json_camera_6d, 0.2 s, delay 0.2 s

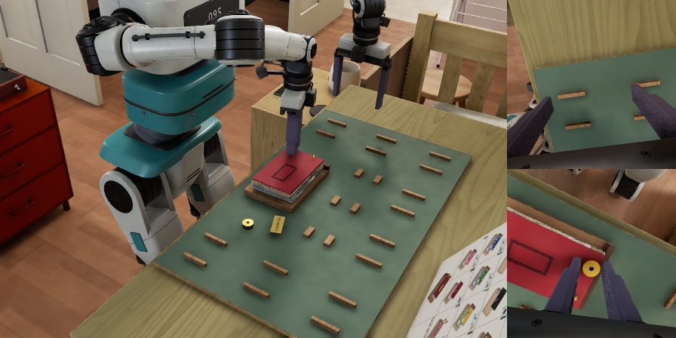R 99 -60 1398, -1 81 58, 28 -56 78, 32. L 286 -197 1544, -1 81 59, 84 33 -44, 117. Base. Camera 844, 1 -81 -58
{"right": {"position": [0.099, -0.060, 1.398], "rotation": [-0.959, -0.177, 0.222, 0.284, -0.556, 0.782], "gripper": 0.032}, "left": {"position": [0.286, -0.197, 1.544], "rotation": [0.549, -0.484, 0.681, 0.835, 0.332, -0.438], "gripper": 0.117}, "base": [0.000, 0.000, 0.000]}

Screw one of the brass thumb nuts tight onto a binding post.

{"right": {"position": [0.099, -0.060, 1.398], "rotation": [-0.789, 0.350, -0.505, -0.614, -0.467, 0.636], "gripper": 0.032}, "left": {"position": [0.285, -0.197, 1.545], "rotation": [0.549, -0.484, 0.681, 0.835, 0.333, -0.438], "gripper": 0.117}, "base": [0.000, 0.000, 0.000]}
